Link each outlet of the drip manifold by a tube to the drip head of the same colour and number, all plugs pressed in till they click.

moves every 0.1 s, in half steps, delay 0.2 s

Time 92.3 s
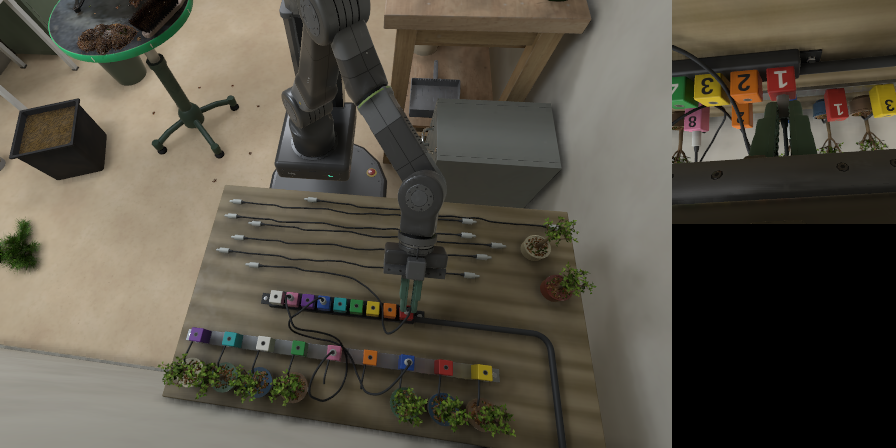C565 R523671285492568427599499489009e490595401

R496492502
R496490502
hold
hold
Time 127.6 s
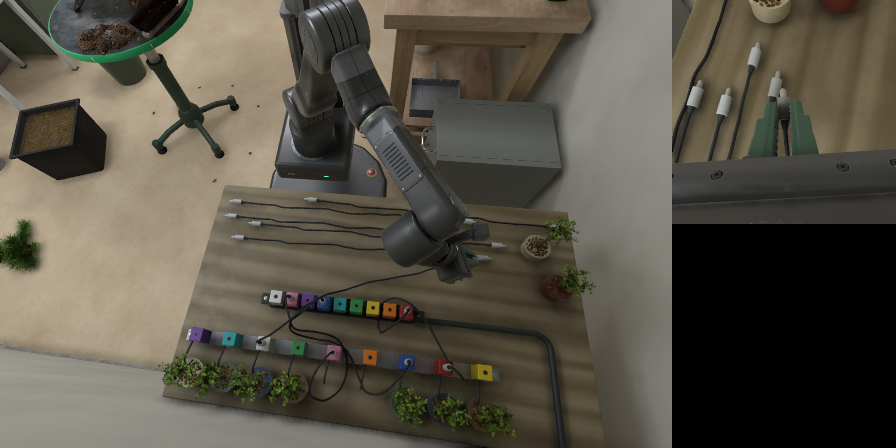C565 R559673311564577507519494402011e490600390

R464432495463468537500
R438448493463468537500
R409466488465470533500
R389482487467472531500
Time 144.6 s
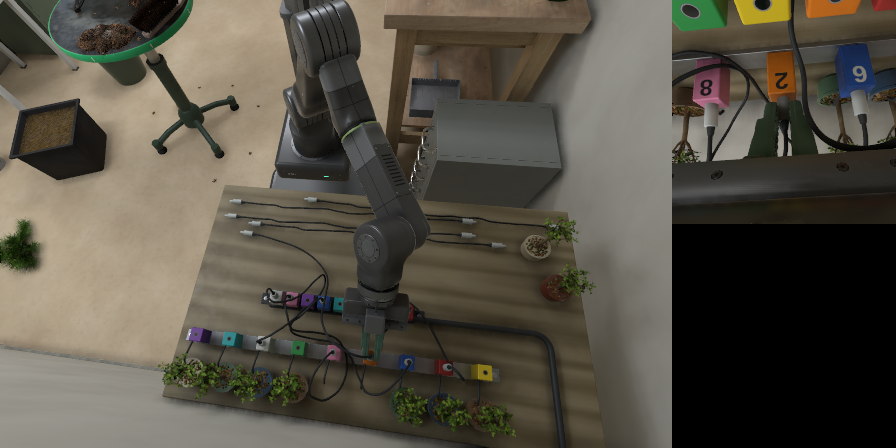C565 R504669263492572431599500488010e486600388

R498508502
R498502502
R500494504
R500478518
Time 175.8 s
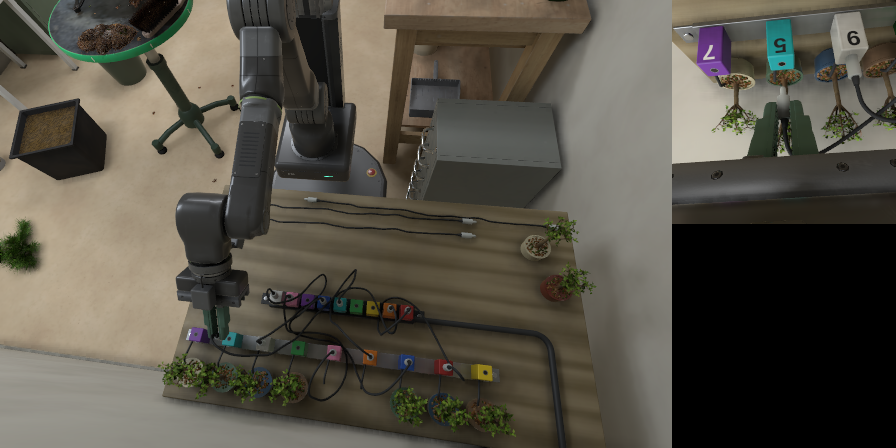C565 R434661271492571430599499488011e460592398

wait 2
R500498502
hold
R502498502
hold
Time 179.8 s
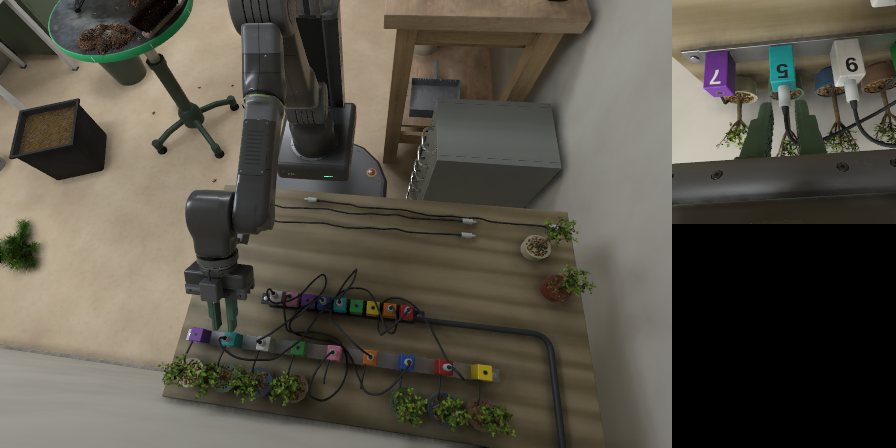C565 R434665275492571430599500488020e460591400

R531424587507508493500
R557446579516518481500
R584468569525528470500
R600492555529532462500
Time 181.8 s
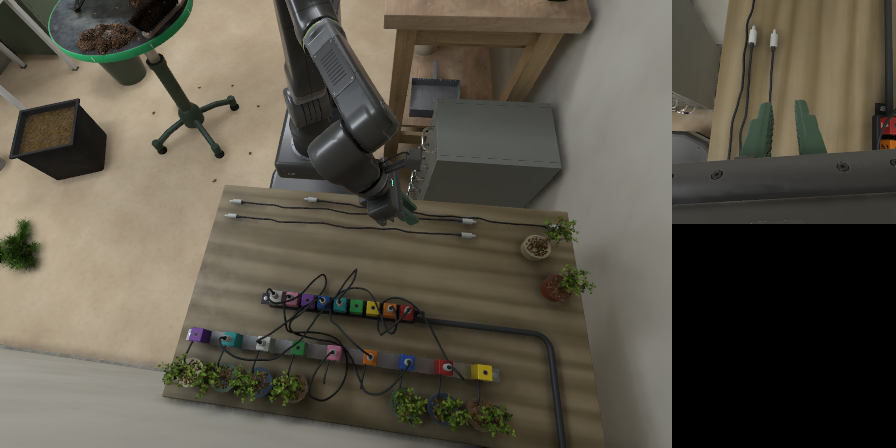C565 R529655329562578492500490401020e471585422

R536530503505508492500
R516520501
hold
hold
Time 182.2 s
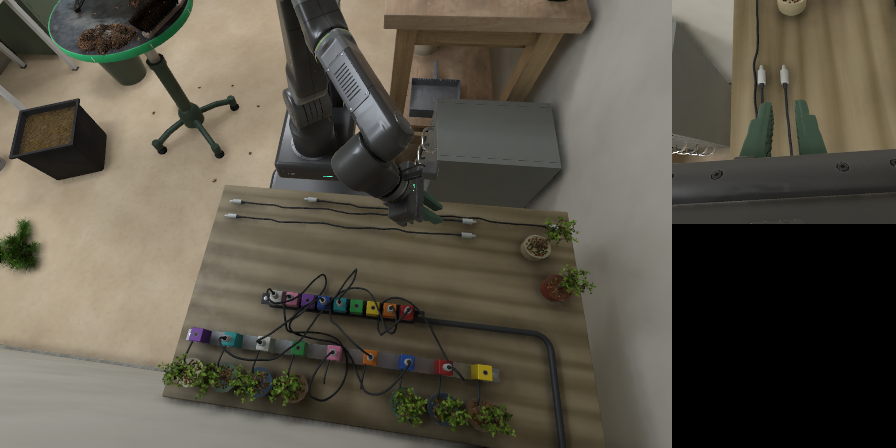C565 R541661331569571491489499401020e473586420

hold
hold
hold
R498500500
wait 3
R520514498
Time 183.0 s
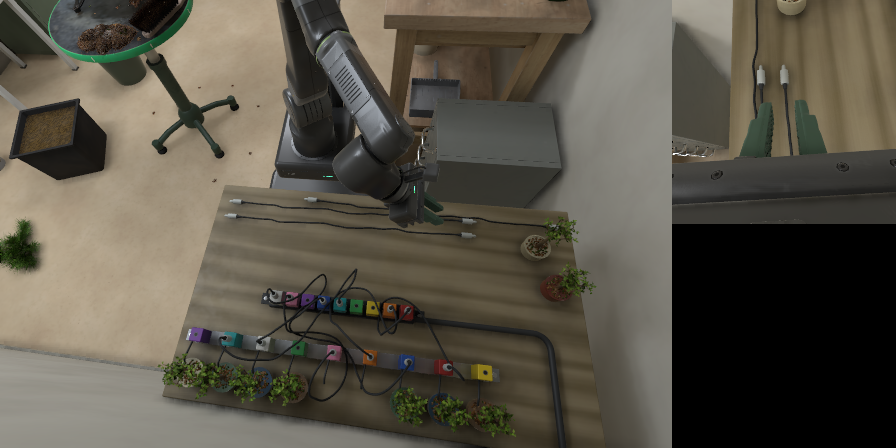C565 R541662331570571491488499401020e473586419

R543532496
R565552493502500498500
R575562492
R563564493
R540558497
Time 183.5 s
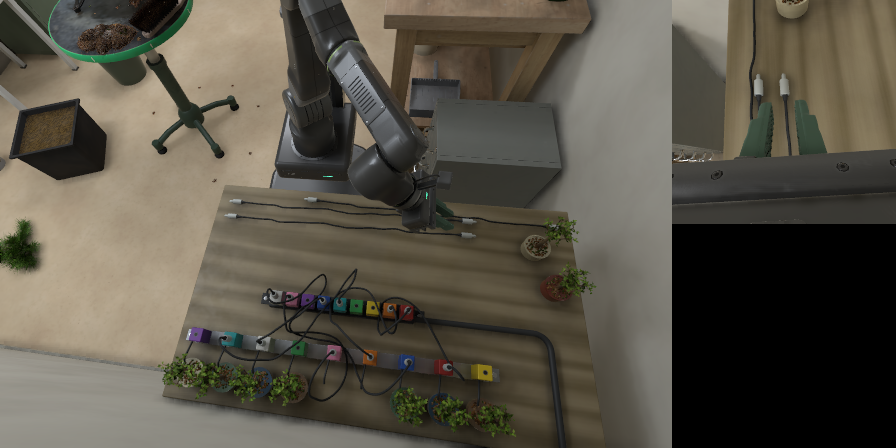C565 R550669330570571492489500401020e478588414

R518544500
R506530501
R500514502
hold
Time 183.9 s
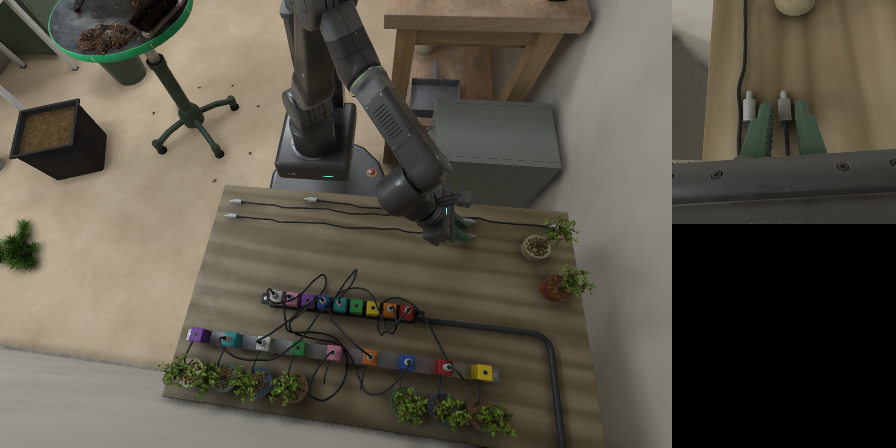C565 R560681329570571492489500401020e485591407

hold
R498500502500500500480
hold
hold
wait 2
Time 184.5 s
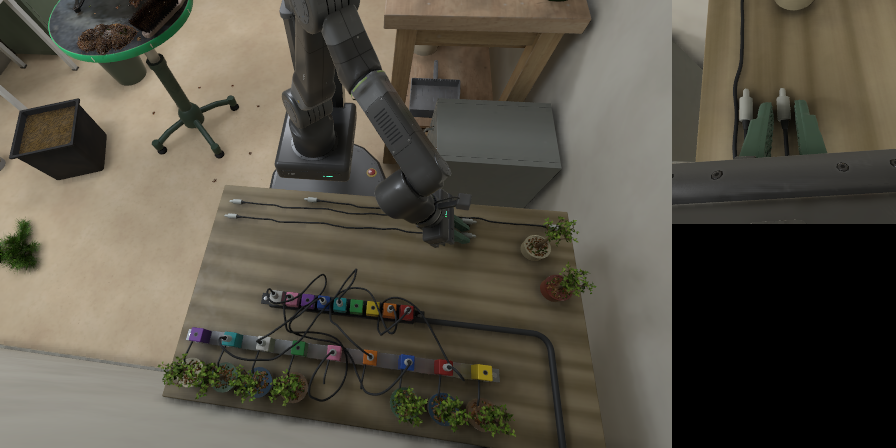C565 R560683329571570492488500401020e485592406

hold
R498488502500498502500
R498464502498496504500
R498438502491488511500
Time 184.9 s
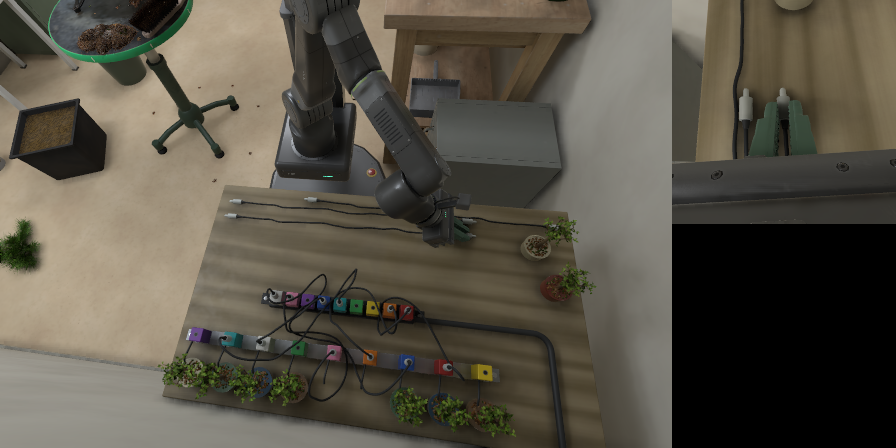C565 R560683329571570492488500401009e485592406

R498422502480478524500
R498420502473470534500
R494424499469466537500
R485434491469464537500
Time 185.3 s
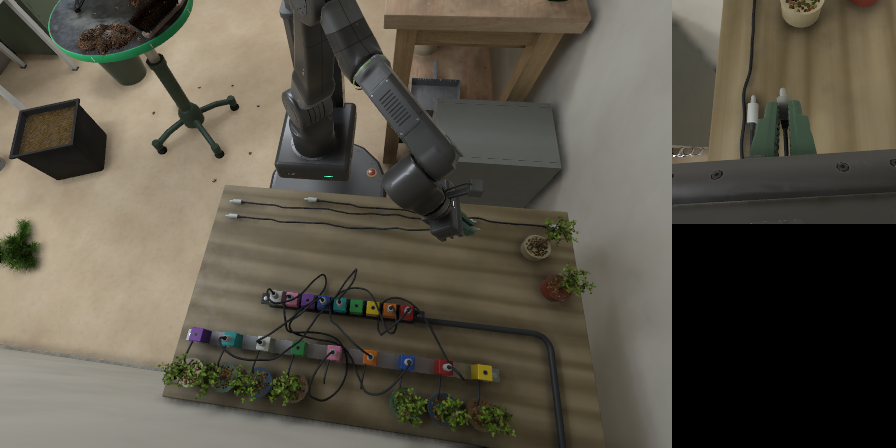C565 R560674329566575493495495400008e484590410

R471446484469464539500
R454462474469466539500
R437474463469466537500
R424484453469464537500
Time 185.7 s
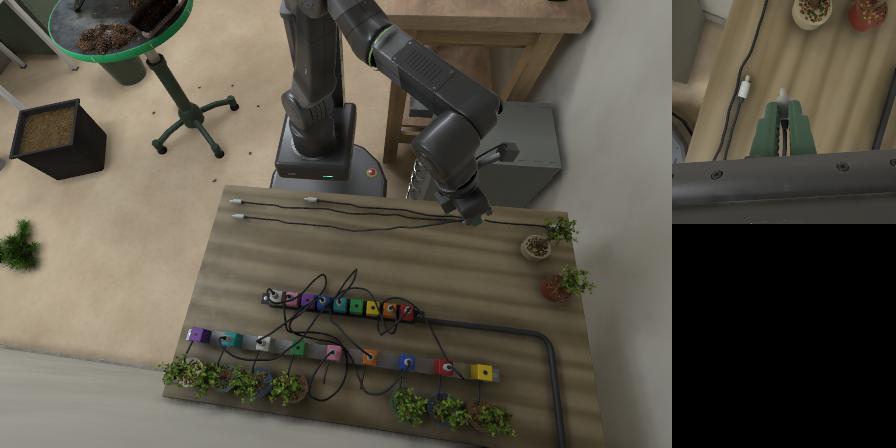C565 R557658327542590487529473408008e486589413

R414492449469464539500
R408496446467466539500
R406498446467466539500
R406496446469466539500
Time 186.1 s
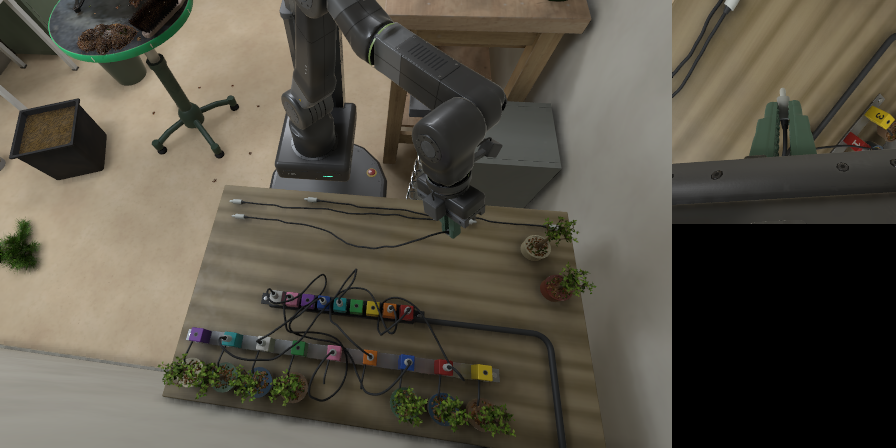C565 R544654319523594476557467425008e485589413

R408496446469466539500
R408496446467464539500
R408496446467464539500
R408502444469466537500
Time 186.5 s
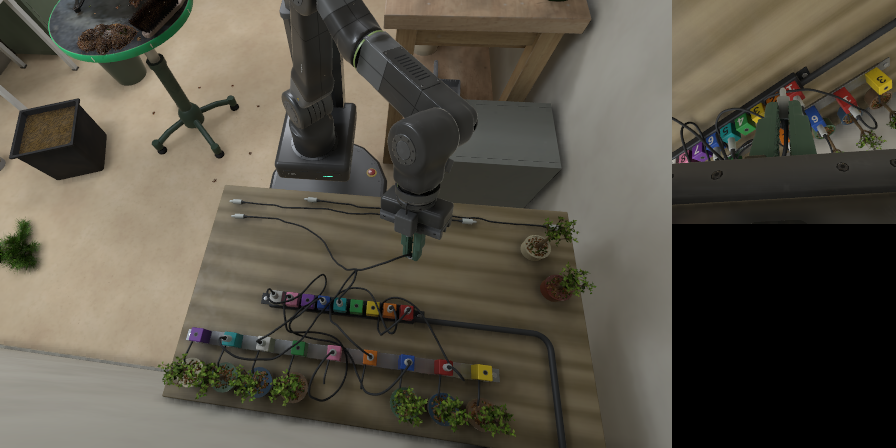C565 R524653307504590457583473450008e482588414

R412510444469468535500
R432528450476474528500
R463552465487486513500
R488560479496496504500
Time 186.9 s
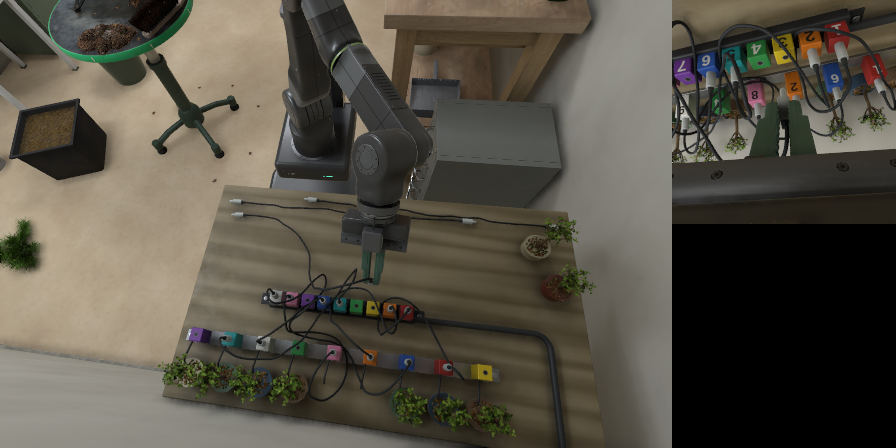C565 R502654293492575435598495482008e477587415

R497548492
R498530500
hold
hold
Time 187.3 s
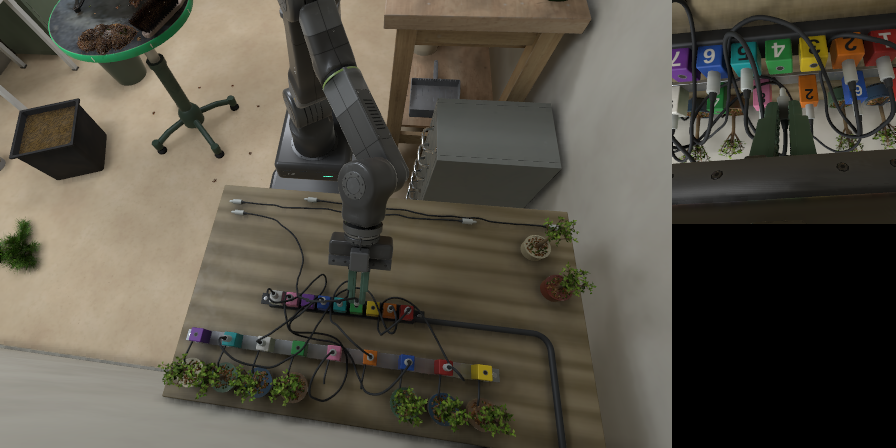C565 R498664287492571430599500489008e478589409

hold
hold
hold
R498508502
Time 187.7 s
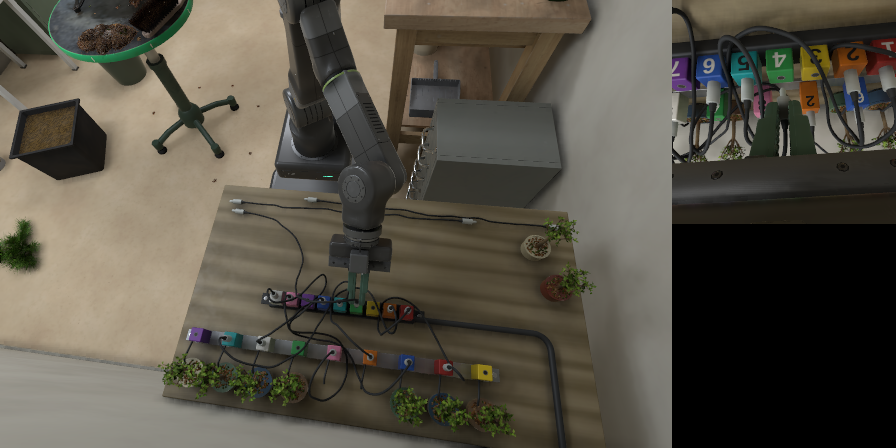C565 R498666288492571430599500489008e478589409

R496518502
R496518500
R498512500
R498508500
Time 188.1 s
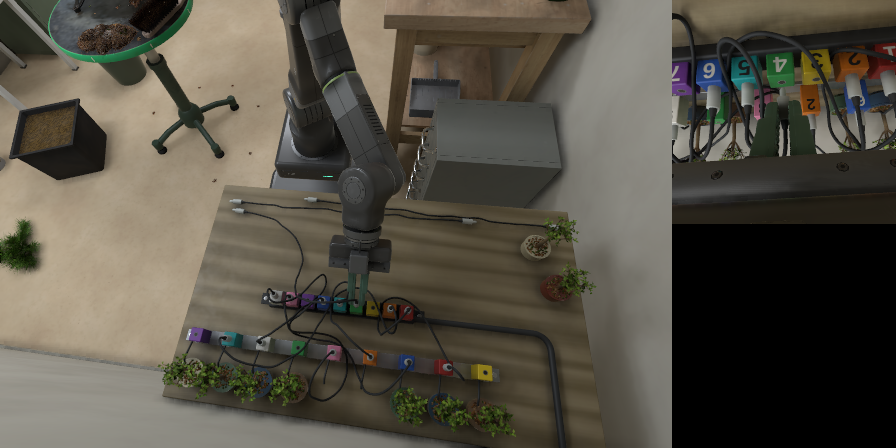C565 R498667288492571430599500488008e478589408

R498510502
hold
hold
hold
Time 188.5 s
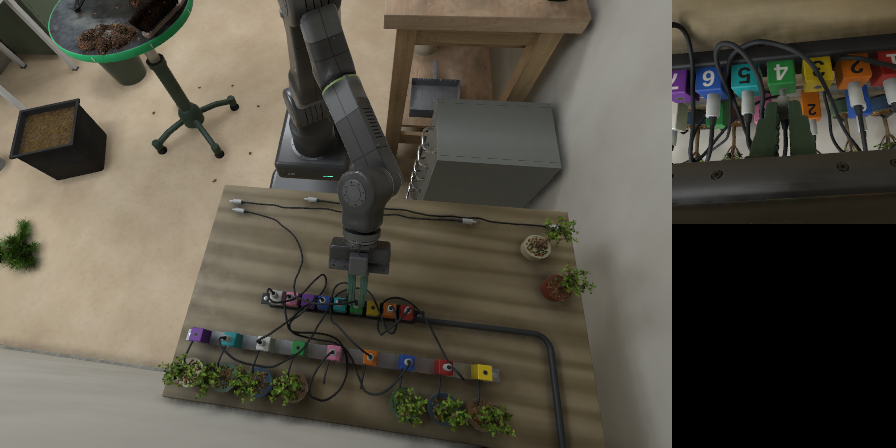C565 R497670287492571430599500489008e478590408

R498514500
R498520500
R498526500
R498534500
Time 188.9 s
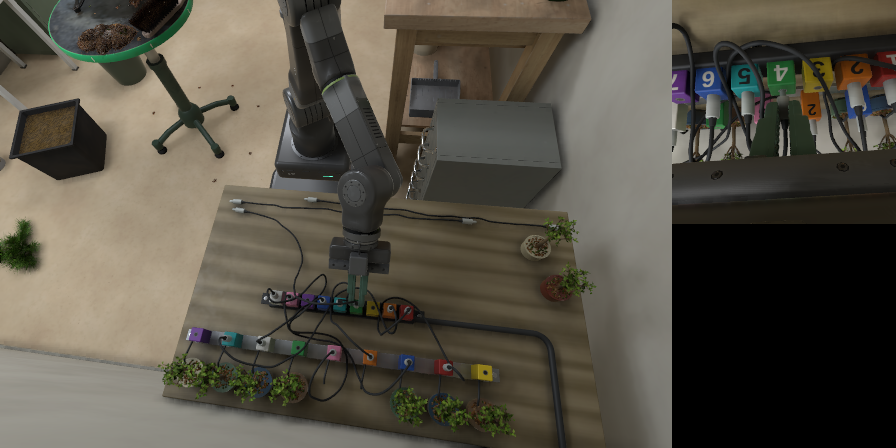C565 R497670287492570429599500489008e478590407

R498540498
R498544498
R496542498
R496540498
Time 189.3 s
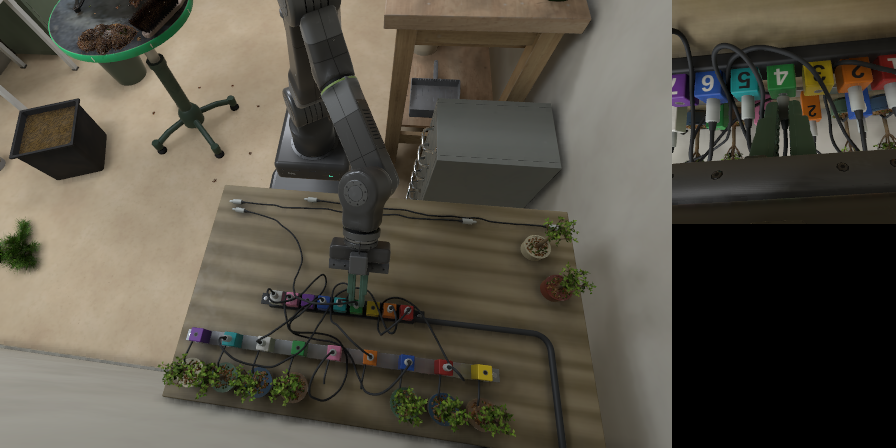C565 R497671287492569428599500489008e478590407

hold
hold
R498526498
R498512498
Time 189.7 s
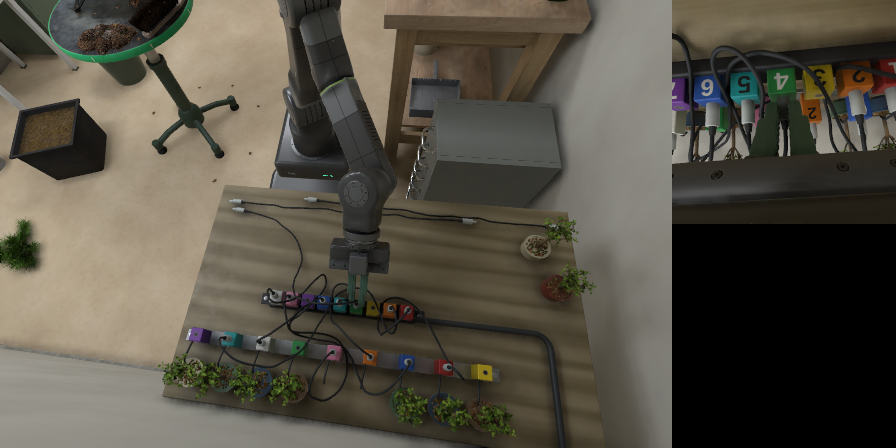C565 R497672287492568427599499489008e478590406

R498502500
R498492500
R498490500
hold
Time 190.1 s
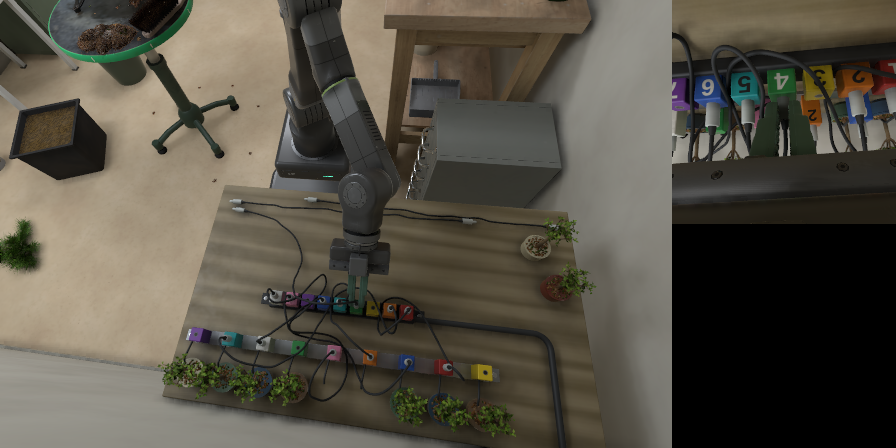C565 R497672287492570429599500489008e478590407

hold
R498492500498500500511
R498496500
R498498500
R498500500
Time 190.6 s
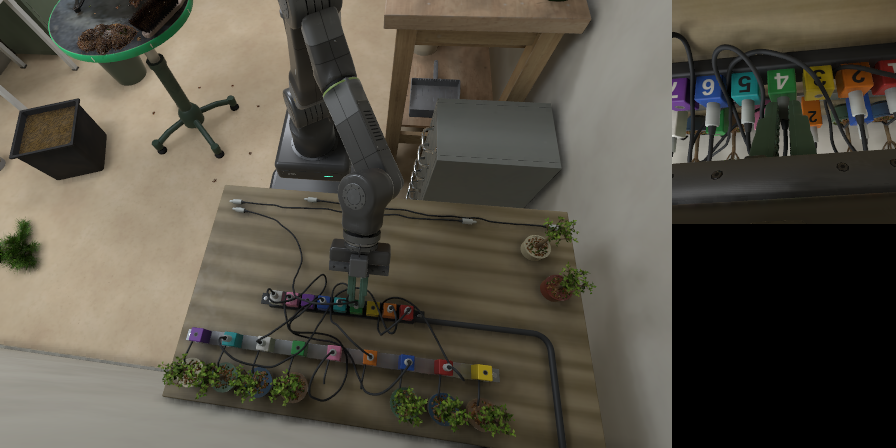C565 R497672287492572431599500489008e479590407

R498498500
R498494504498500500500
R500478520
R503460538
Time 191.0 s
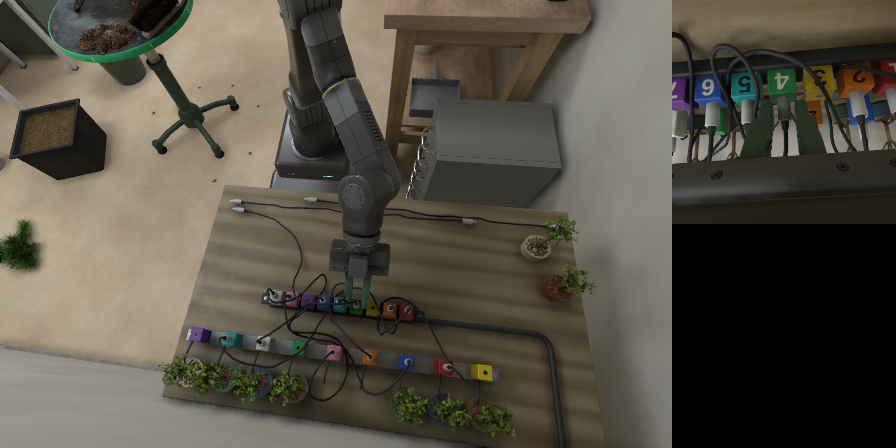C565 R497672287492571430599500489019e479590407

R501440560502498502500
R496430576507494507500
R479438583521484516500
R463454579532472525500
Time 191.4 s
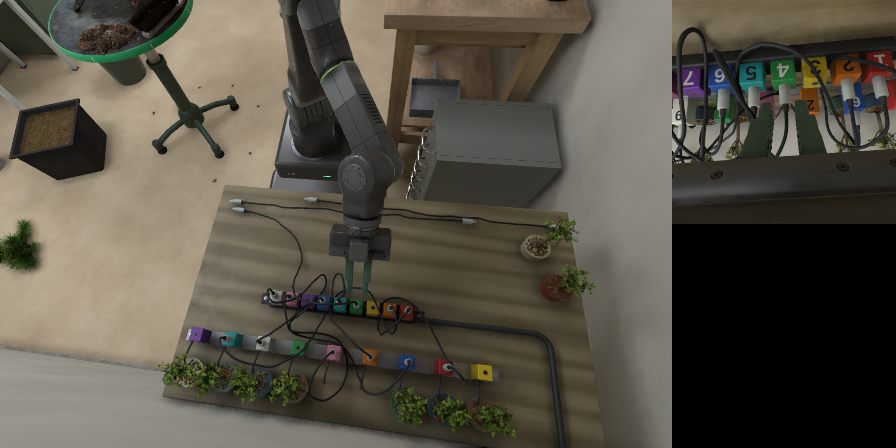C565 R498664295492571430599501489019e476587415

R454474566538466527500
R451488554542466530500
R450498546541466532500
R448502540541464532500
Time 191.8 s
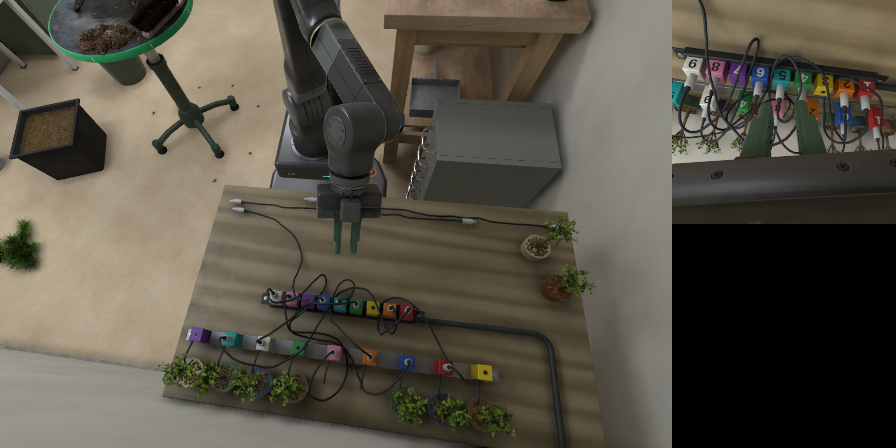C565 R493654310492581441599514505019e469584429

R446504540541464532500
R447504538541466532500
R446502540541466532500
R446504540541466532500
